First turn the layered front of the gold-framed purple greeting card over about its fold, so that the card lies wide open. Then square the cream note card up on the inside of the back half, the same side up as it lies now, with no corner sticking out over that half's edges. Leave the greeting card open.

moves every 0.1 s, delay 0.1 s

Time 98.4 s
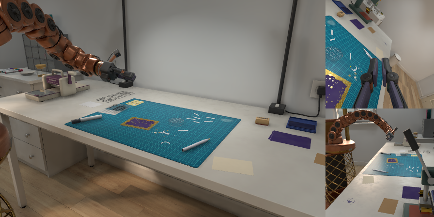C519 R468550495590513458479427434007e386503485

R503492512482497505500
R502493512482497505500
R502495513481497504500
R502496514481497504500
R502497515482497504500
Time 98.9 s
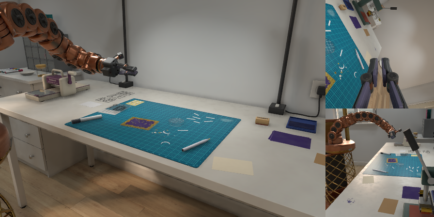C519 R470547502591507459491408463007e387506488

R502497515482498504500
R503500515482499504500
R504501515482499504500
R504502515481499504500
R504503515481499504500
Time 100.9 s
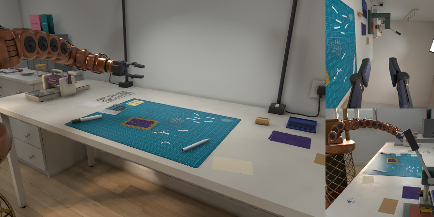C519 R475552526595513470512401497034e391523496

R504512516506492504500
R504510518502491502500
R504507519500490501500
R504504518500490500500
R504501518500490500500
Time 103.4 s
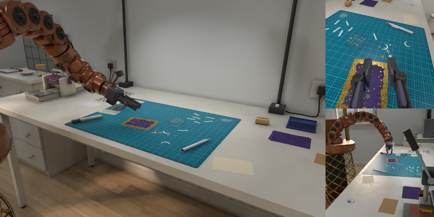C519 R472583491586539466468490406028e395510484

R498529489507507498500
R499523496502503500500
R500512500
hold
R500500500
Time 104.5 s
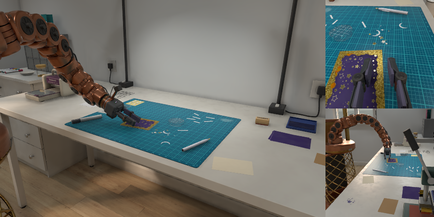C519 R471597486583541463459500409028e397521485

R500506500
R499504500
R500503500
R500502500
hold
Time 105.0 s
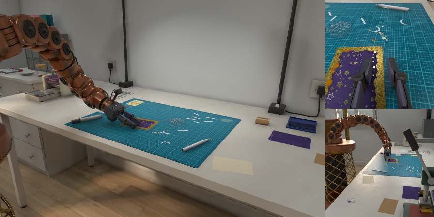C519 R471599486584540463459500409028e398524485

hold
R500501500500500500491
R501500500500500500480
hold
hold
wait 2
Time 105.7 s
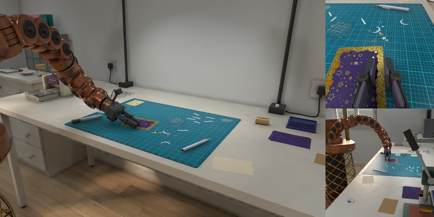C519 R471599486584540463459500409013e398524485

hold
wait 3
R500498500498500501500
R500495500496500502500
R501490501492499504500
R501487502488499505500
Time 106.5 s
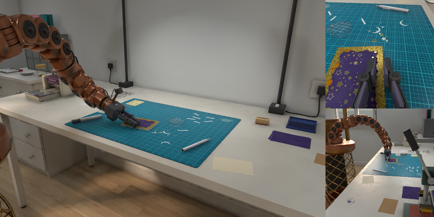C519 R471599487583540462459497409012e398523485

R501486503483498503500
R501486504480496500500
R501485505479494497500
R500487506478492496500
R500488506478492496500
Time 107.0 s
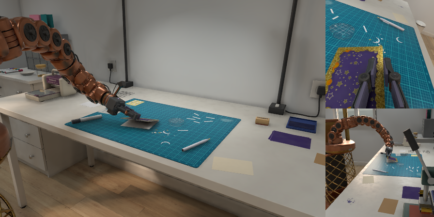C519 R472591489584531455465467412012e397525488

R501489507479492498500
R501488507480493501500
R501488508481494504500
R502489509482495505500
R502490510482495505500
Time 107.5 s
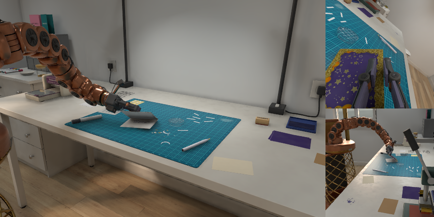C519 R473584493590514459478433429012e394529489

R501491511482495505500
R501493512482496504500
R502493513482496504500
R501494513482496504500
R501495513481497503500
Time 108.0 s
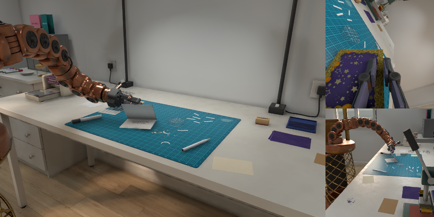C519 R473580499592510462489413452012e393530490

R501498513481497503500
R502499514481498503500
R502499516482498503500
R502501516482499503500
R502502516481499503500
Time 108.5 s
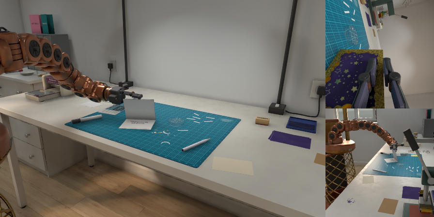C519 R474578507593503463497401485012e393537492

R503504516481499503500
R503504515483499503521e496525505
R501503509489499502500e494515505
R500500503e497503502
R500501499499499500500
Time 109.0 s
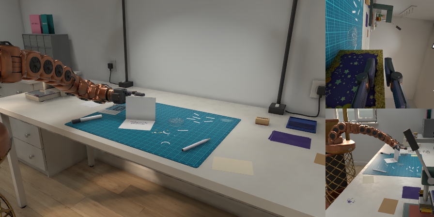C519 R476579515593497463504401516021e392550495

hold
R500499500
hold
R501500504502499501500
R502501509505497502500
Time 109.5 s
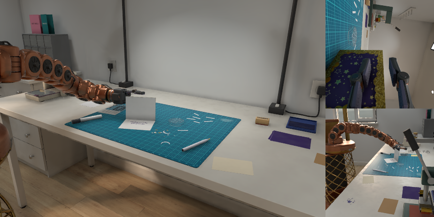C519 R476580515593497464504401516034e392549495

R503503513507496503500
R503505515508495504500
R503508517509494505500
R503510518509494505500
R504513516510495506500
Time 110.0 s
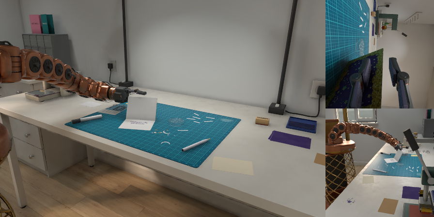C519 R477582522595507471508400504034e393548495

R504514516509494506500
R504513517506492504500
R503512518502491502500
R504509519500490501500
R504505519500490500500
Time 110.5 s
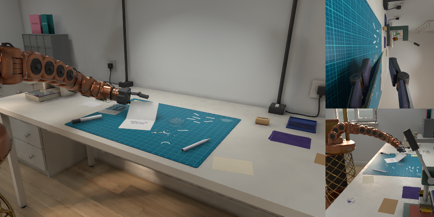C519 R479588531597517483516401494034e395549495

R504502518500490500500
R503501518500490500500
R502500511
R501500504501497501500
hold
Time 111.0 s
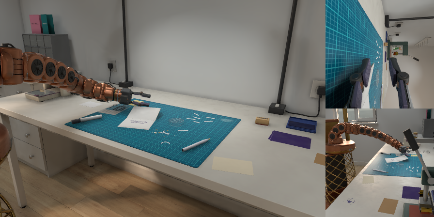C519 R481590540599516497516401497034e396551495

R500500500500499500500
hold
R500498499501500501500
R502488496507502506500
R505478492513503511500
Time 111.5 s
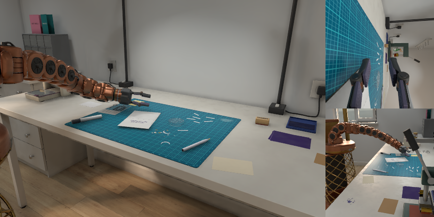C519 R481590540598517499517402496034e396548494

R509473487518504515500
R513475481520505517500e526439477
R515477478520505517504e529445470
R521486468522504517500e529446465
R525492461522503515500
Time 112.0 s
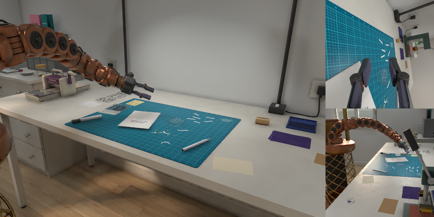C519 R485579534592539502538414467034e405521488

R527501458520503515500
R529504455522502516500
R532503451524503517505
R531503453522503517500
R528503458520503516504
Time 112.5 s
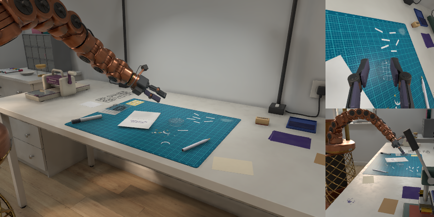C519 R499578511579558519554447434041e418501467

R525503461517502515500e532486464
R522502466514501514500
R519503468512501513500
R521504466510500512500
R525505460508497512500e538497458
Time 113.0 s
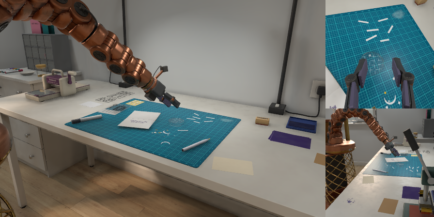C519 R512579490565567535559483421045e432496448

R531504452506494511500e549493451
R534503449501491508500
R533504450497489506500
R532505449496487505500
R533503447496486504500
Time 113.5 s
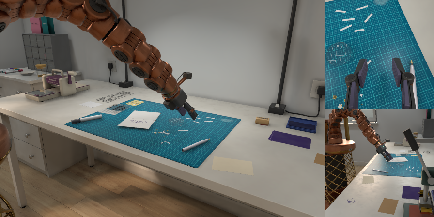C519 R529582463547576545571498429045e460493417

R534503445497486504500
R534505447498486504500
R533507448498488503500
R531510451499489503500
R527515457500492502500
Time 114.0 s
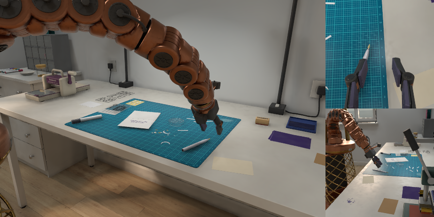C519 R546585435530582548586499448045e480503387

R523521464
R516521475
R513515483
R506510491
hold
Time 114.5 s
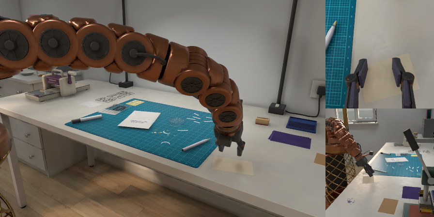C519 R556595419526583550588501453045e487517375

R500499500
hold
hold
hold
R501499501
hold
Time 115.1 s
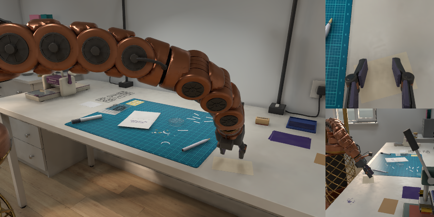C519 R556595419527582550588500453045e486517375

R500499501
hold
hold
hold
R502505499
R503511499
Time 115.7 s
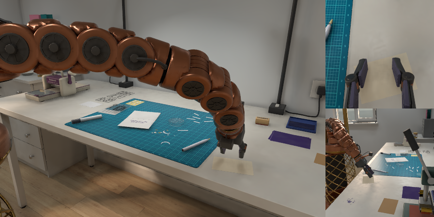C519 R556595419527582550588500453045e486517376

R502512499
R499510500
R499507500
R499505499
R497503493
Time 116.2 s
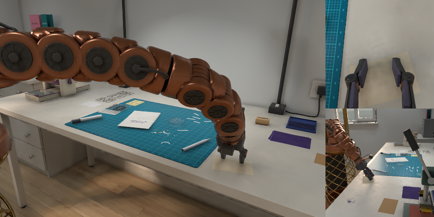C519 R557599419527582550588500453045e487521375

R495501485500501500500
R492501477499502500500
R490502473499503501500
R488502470500503501500
R489501469500503500500
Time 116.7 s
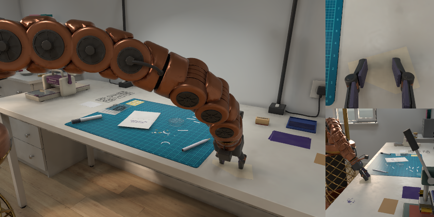C519 R553600411528582549587500450045e485517370

R488502470500504501500
R489501472499503501500
R490502475499502501500
R492502479499502501500
R493502484499502501500
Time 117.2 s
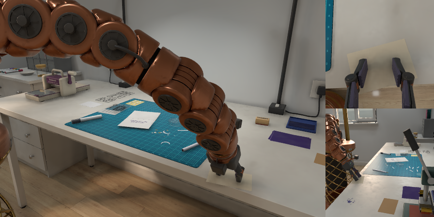C519 R547600394532582548583500444045e480510360

R494502489
R497501494
hold
hold
R500493498504501500500
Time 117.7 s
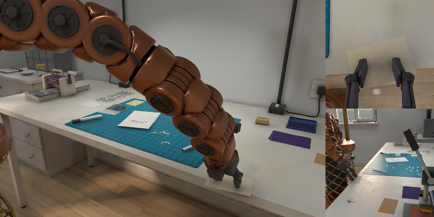C519 R545600390532582547582500443045e479509358

R500485496510502500500
R498483493521504500500
R497486492531505501497
R498491487534509505497
R497497487533511511495
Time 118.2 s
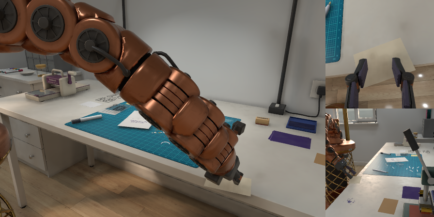C519 R544594387536562570578522441042e478515341

R496502487531512517500
R497504487530511520496
R497506487529510523500
R496507487528509524495
R495507487528507525500
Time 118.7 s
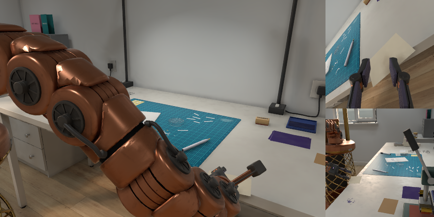C519 R542595380537534586552570450035e477531328

R496506487528505525495
R496508487528503526500
R497508490526501524500
R499515501518500517500
R504518512510500508500
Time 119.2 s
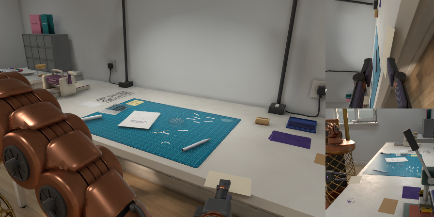C519 R540600373536504593505600494027e473561320

R506513519505500503500
R506505519
R505500517
R505500513
R503500507
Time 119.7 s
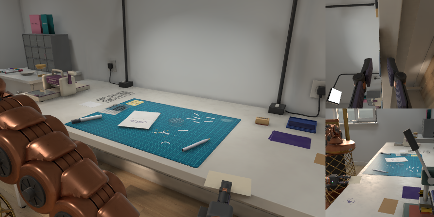C519 R543604382535500593500600501027e475568326

hold
hold
hold
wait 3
R500501500
hold
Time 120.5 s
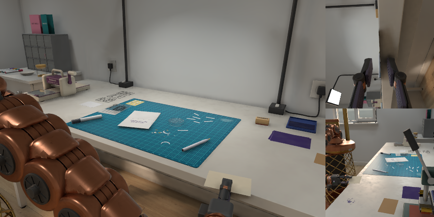C519 R543604383536500593500600500027e475567327

hold
hold
R500500500500500500473
hold
hold
hold
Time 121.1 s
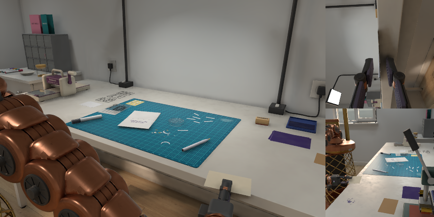C519 R543604383536500593500600500020e475568327

hold
hold
R500493502498500500500
R499482506496500501500e503463497
R497473511494500502500e504449498
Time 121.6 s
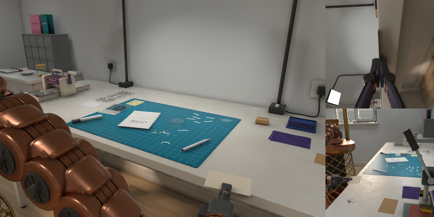C519 R543603384536501593500600499000e475565327

R491471516493499503500
R488471522492499503500
R483474528493498503500
R474484539494497502500
R468492547496497501500
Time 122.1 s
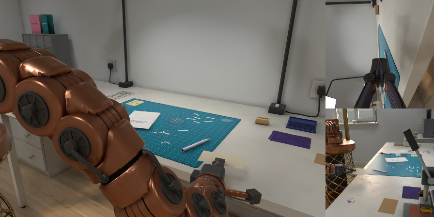C519 R538589394536513592495599488000e476536332

R464495550497496501500
R464495550497495501500
R465496550497496501500
R464498550497496501500e492483549
R464498551498496501500
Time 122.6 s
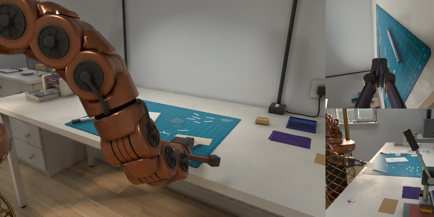C519 R519586420532520593494598481000e474520354

R467497551498497501500
R465499550497497501500
R464499550497497501500
R464501550498496501500
R465503550498496501500
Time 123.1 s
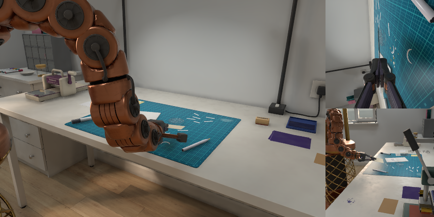C519 R498585449527526593493597475000e467512384

R465503549497497501500
R464502549497497501500
R464503549497497501500
R465509547
R467519544499498500500
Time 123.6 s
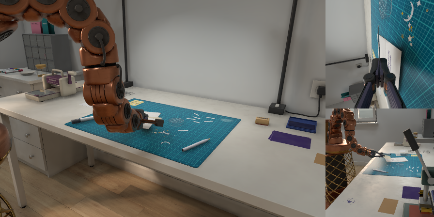C519 R479587476522531593493595470000e457510412

R474523533501499500500
R488517515502500499500
R497510502502500499500
R501507499
R501504500
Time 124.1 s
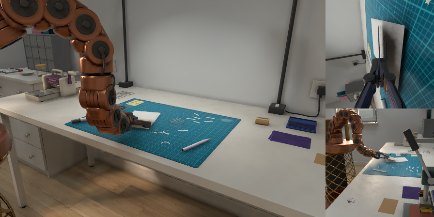C519 R470596488521529593494596471000e455520421

R500501500
Re492501509
hold
hold
hold
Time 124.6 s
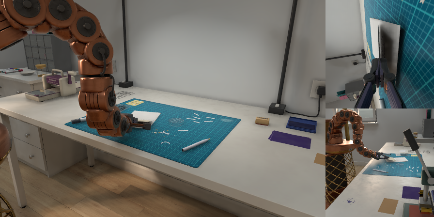C519 R470597488521529593494596472000e453520423

hold
R500500500500500500510
R500500500500500500508
hold
hold
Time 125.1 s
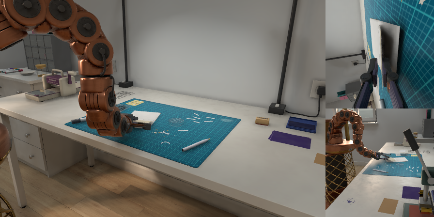C519 R471597488521529593494596472012e453520423

hold
R500499499493500502500
R500498498486500503500
R499497497483500503500
R499498495482500504500
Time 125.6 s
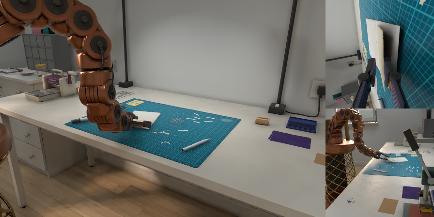C519 R470597487520538590492592463014e451514425

R499498494483500504500
R499499494484500503500
R499498493487500502500
R499498492491501501500
R498497491494501501500
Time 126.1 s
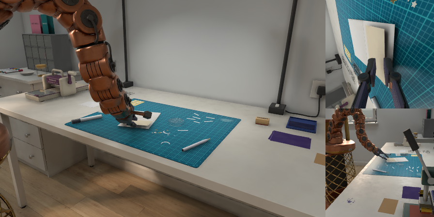C519 R470596484516563576487578439014e445499429

R498494490495500501540
R498477487
R497459486499500500540
R497456487500500501540e487460480
R498462489500500501540e490466480
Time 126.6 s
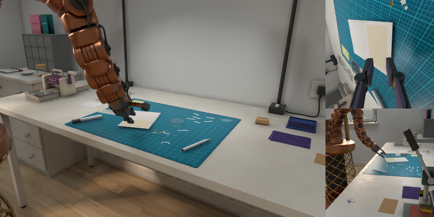C519 R468586477516568571486573433027e440487425

R498472491500500501540
R498479493500499500540
R499490496500499500540
R499496499500500500534
hold
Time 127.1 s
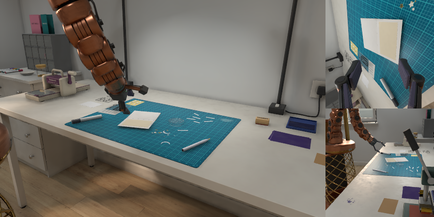C519 R467572473516568571486573433071e435474418

hold
hold
hold
hold
hold
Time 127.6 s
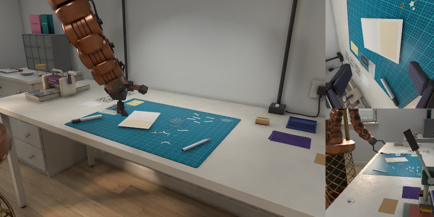C519 R467572473516568571485573433096e435474418

hold
hold
hold
hold
hold
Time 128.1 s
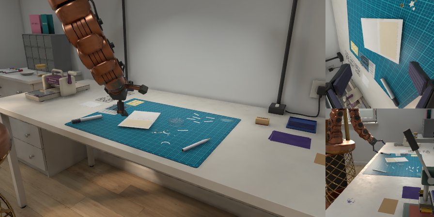C519 R467572473516568571485573434096e435474418

hold
hold
hold
hold
hold
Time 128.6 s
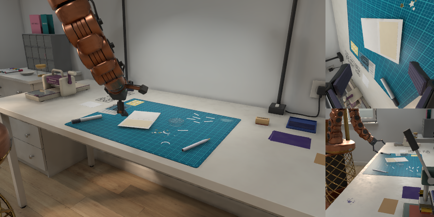C519 R467572473516568571485573434096e435474418

done
